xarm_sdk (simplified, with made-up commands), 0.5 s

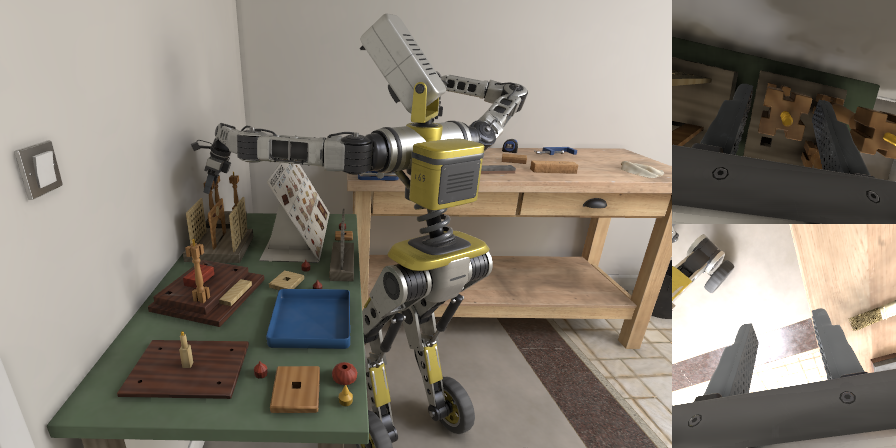R 369 -292 309, 0 0 -100, 85 -53 0, 46. L 570 522 164, 17 33 -93, 88 -48 -1, 51. Base. Camera -929 793 633, 82 -43 -39, -46 -89 0
right.set_servo_cartesian([369.0, -292.1, 308.6, 179.9, 0.1, 58.2])
right.set_gripper_position(359)
left.set_servo_cartesian([569.8, 521.8, 164.1, -179.5, -22.0, 61.0])
left.set_gripper_position(395)
base.move(0.0, 0.0, 0.0)

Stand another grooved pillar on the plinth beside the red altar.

right.set_servo_cartesian([368.9, -292.2, 308.6, 179.9, 0.1, 58.1])
left.set_servo_cartesian([569.8, 521.8, 154.1, -179.6, -22.0, 61.0])
left.set_gripper_position(86)
base.move(-0.2, -0.1, 0.0)
